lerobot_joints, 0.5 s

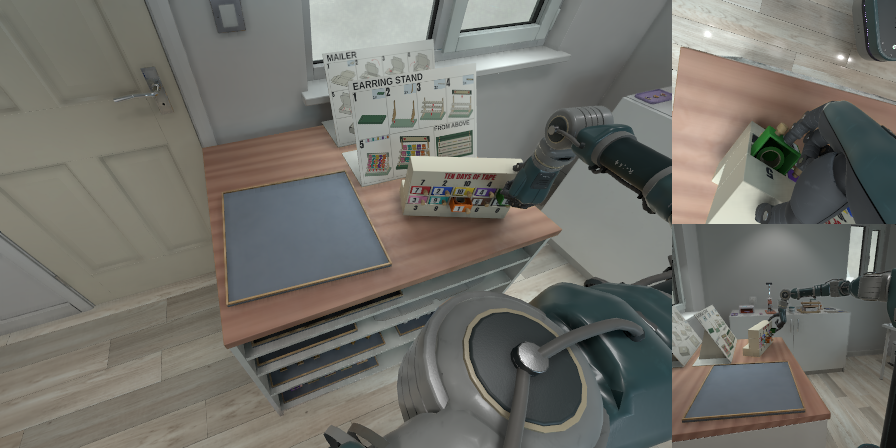R joints 93 127 -99 82 -93 69 8, 122 -769 955, 47 -62 -63, -37 50 -78, 45, tips 15 6 124, 15 89 125, 6 43 75, -10 40 66, -21 39 60. Torso joints 709. Base. Head -50 48. Camera 99 -65 1429, 43 -51 -74, -77 -64 0
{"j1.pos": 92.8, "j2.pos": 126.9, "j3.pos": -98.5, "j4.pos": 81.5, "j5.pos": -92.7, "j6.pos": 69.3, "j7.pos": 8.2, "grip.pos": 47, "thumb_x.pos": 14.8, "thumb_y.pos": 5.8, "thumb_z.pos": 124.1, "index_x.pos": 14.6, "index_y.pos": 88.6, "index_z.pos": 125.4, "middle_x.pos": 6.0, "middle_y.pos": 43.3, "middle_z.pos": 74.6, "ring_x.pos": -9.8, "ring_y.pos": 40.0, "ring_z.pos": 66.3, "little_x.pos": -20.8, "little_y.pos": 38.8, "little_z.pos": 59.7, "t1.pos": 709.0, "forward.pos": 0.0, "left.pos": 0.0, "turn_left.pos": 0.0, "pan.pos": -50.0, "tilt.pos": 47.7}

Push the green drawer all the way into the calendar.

{"j1.pos": 92.9, "j2.pos": 126.7, "j3.pos": -99.0, "j4.pos": 81.3, "j5.pos": -92.8, "j6.pos": 69.0, "j7.pos": 8.2, "grip.pos": 30, "thumb_x.pos": 16.8, "thumb_y.pos": 29.3, "thumb_z.pos": 122.1, "index_x.pos": 15.6, "index_y.pos": 78.6, "index_z.pos": 125.5, "middle_x.pos": 6.0, "middle_y.pos": 43.3, "middle_z.pos": 74.8, "ring_x.pos": -10.7, "ring_y.pos": 40.1, "ring_z.pos": 65.8, "little_x.pos": -21.2, "little_y.pos": 38.8, "little_z.pos": 59.8, "t1.pos": 708.6, "forward.pos": 0.1, "left.pos": -0.1, "turn_left.pos": 0.0, "pan.pos": -49.9, "tilt.pos": 47.7}
